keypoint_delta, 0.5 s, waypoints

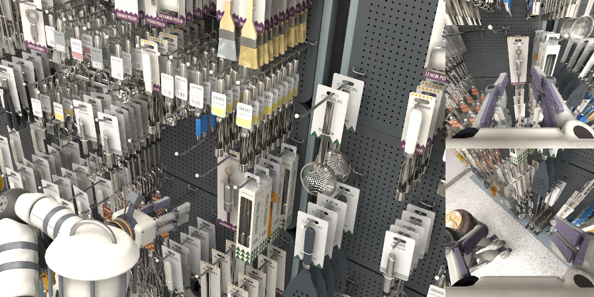R 174 920 760, -19 73 65, 98 14 13, 120. L -85 866 1092, 62 18 77, 78 0 -63, 47. Camera 2050, 2 54 84, 100 -3 0

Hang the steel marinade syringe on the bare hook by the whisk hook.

R500500500 L541530554501501501501501501
